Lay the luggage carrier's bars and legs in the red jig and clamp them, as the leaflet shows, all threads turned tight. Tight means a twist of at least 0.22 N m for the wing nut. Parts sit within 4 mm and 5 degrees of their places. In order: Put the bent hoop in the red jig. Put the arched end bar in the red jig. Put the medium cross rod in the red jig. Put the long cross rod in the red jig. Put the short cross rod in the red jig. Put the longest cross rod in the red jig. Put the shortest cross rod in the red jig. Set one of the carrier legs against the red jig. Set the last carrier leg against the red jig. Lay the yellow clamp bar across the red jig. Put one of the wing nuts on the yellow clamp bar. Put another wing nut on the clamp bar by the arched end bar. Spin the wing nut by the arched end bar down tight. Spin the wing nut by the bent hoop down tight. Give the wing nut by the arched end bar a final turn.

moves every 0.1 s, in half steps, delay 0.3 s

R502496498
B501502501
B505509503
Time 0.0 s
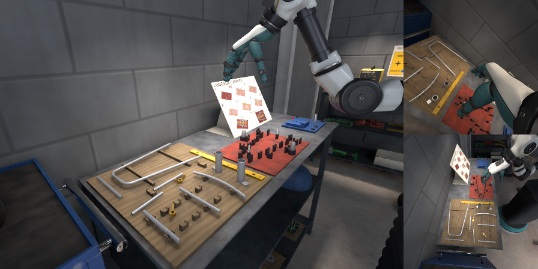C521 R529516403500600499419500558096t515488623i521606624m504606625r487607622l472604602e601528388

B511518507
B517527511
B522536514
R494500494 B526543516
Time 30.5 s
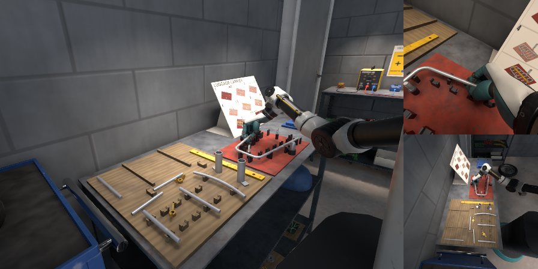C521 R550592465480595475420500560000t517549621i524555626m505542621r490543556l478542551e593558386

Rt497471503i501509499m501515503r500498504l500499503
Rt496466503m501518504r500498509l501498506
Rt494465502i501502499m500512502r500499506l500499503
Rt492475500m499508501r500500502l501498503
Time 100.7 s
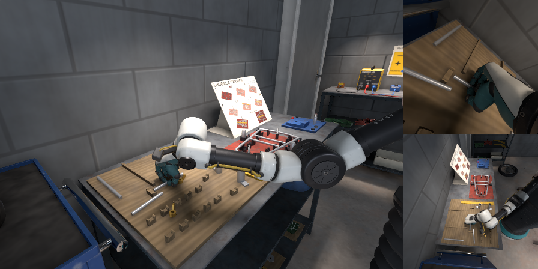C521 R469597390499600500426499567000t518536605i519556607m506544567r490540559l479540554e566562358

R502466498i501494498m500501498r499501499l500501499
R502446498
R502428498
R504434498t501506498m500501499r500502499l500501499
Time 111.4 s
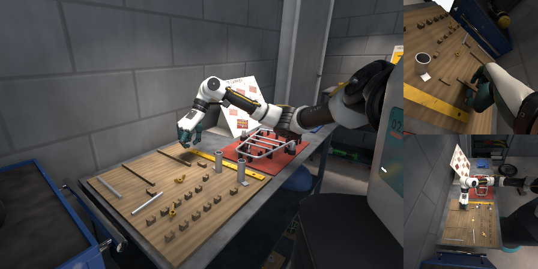C521 R487580426495600505431500428007t518531606i518564608m506543574r490541566l478539559e575557420

hold
R471490473t500499500i500501499
R435484447498498498500
R410480426
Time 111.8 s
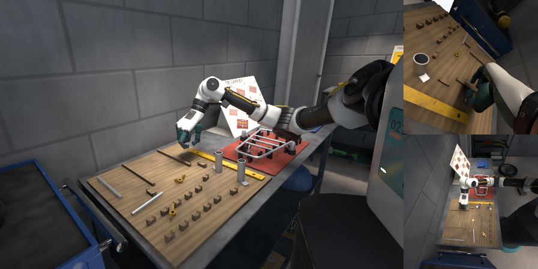C521 R486580426495600505431500428007t518531606i518564608m506543574r490541566l478539559e574557420

R410480426
R413484428500500498500
R415488430498498498500
R417494432498498498500
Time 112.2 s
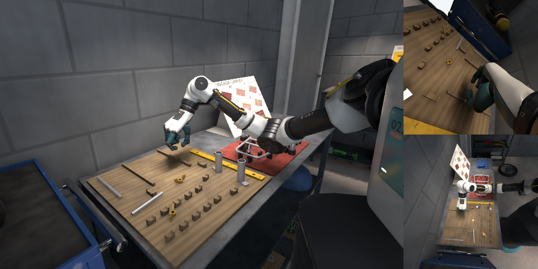C521 R474578417496600503432500427009t518530606i518564607m506543574r490541566l478539559e559565411

R417500430500498498500
R417510432
R417516430500498498500
R417522432
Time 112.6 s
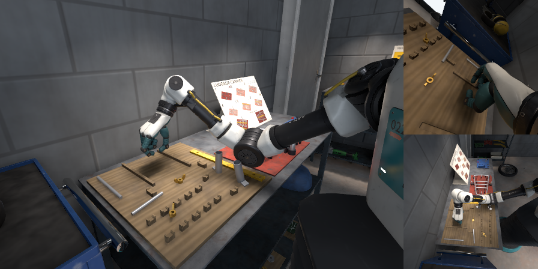C521 R457577403498600502432499427009t518530606i518565607m506543574r490541566l478539559e537567394

R419522434498498500500
R419526436
R427524441500500500500
R450516458500500500500
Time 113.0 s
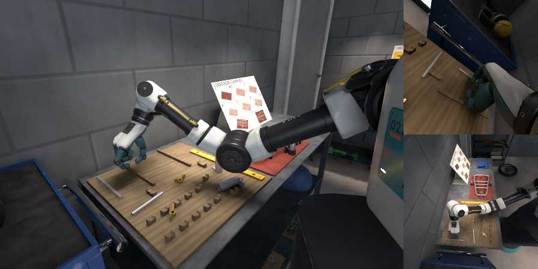C521 R440581390500600501433500426009t518530606i518565607m506543574r490541566l478539559e522563379

R477504479
R496498496
hold
hold
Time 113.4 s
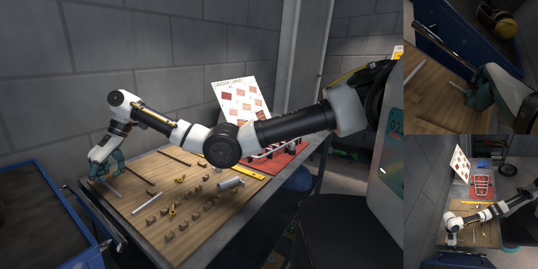C521 R428585380501600500434501425009t518530606i518565607m506543574r490541566l478539559e513553369

hold
hold
R496514510500502500500
R491530522500506500500
R493544522
